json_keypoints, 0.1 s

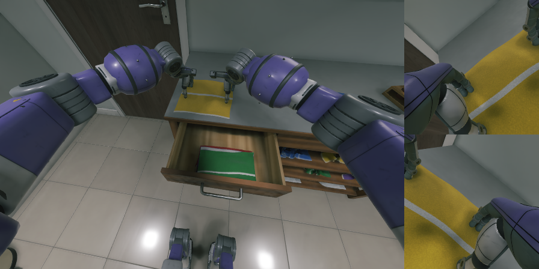R 687 -32 815, 1 0 -100, 100 2 1, 64, tips 15 7 125, 21 86 125, 4 86 125, -13 86 122. L 694 150 815, 1 0 -100, -100 10 -1, 64, tips 15 -7 124, 21 -86 125, 4 -86 125, -13 -87 122. Base. Head 8 56. Camera 177 10 1226, 55 8 -83, 14 -99 0
{"right": {"points": [686.1, -32.2, 935.3, 645.2, -33.1, 815.0, 728.7, -31.2, 815.6], "thumb": [14.7, 7.3, 124.7], "index": [21.2, 85.8, 125.3], "middle": [3.7, 85.8, 125.2], "ring": [-12.8, 86.5, 121.8]}, "left": {"points": [693.5, 150.7, 935.2, 652.7, 154.4, 814.9, 736.2, 146.4, 815.6], "thumb": [14.7, -7.4, 124.3], "index": [20.6, -86.4, 125.3], "middle": [3.9, -86.3, 125.2], "ring": [-12.8, -86.9, 121.9]}, "base": [0.0, 0.0, 0.000], "head": [0.140, 0.978]}

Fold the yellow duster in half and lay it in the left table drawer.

{"right": {"points": [686.3, -33.0, 932.2, 645.2, -33.9, 812.0, 728.8, -32.0, 812.5], "thumb": [14.9, 7.4, 124.7], "index": [21.2, 86.0, 125.3], "middle": [3.8, 86.2, 125.3], "ring": [-12.7, 86.6, 121.8]}, "left": {"points": [693.4, 150.8, 931.7, 652.5, 154.5, 811.3, 736.4, 146.4, 812.1], "thumb": [14.8, -7.2, 124.3], "index": [20.6, -86.5, 125.3], "middle": [3.9, -86.5, 125.2], "ring": [-12.7, -87.1, 121.9]}, "base": [0.1, 0.0, 0.000], "head": [0.139, 0.976]}
